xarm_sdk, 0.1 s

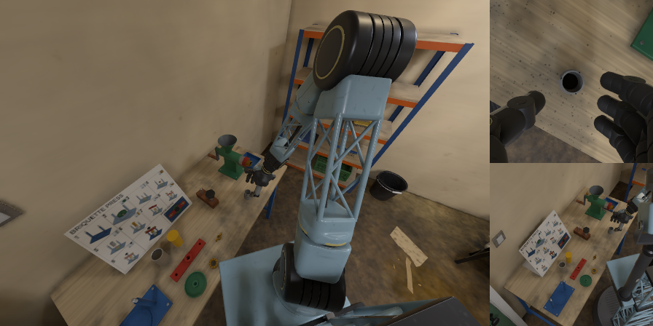R 529 4 933, 17 32 -93, 95 -31 7, 63, tips 0 -44 176, 30 42 178, 0 42 178, -30 42 178. Camera 18 184 1693, 67 -18 -72, -25 -97 0
arm.set_servo_cartesian([529.3, 4.4, 932.8, 175.6, -20.6, 73.6])
arm.set_gripper_position(351)
arm.move_thumb(0.0, -43.9, 175.9)
arm.move_index(30.3, 41.8, 177.7)
arm.move_middle(0.0, 42.3, 178.0)
arm.move_ring(-30.3, 41.7, 177.7)

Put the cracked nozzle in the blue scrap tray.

arm.set_servo_cartesian([529.7, 5.7, 928.8, 175.2, -20.0, 74.2])
arm.set_gripper_position(348)
arm.move_thumb(0.0, -43.8, 176.0)
arm.move_index(30.3, 41.5, 177.7)
arm.move_middle(0.0, 42.2, 178.0)
arm.move_ring(-30.3, 41.4, 177.7)
